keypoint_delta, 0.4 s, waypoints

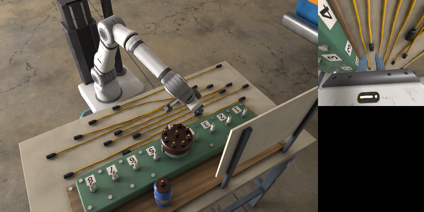R 148 810 685, 46 85 25, -48 1 88, 24. Base. Camera 867, -2 76 65, 100 3 0

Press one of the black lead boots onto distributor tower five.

R502510505496503497497502497 B500500500
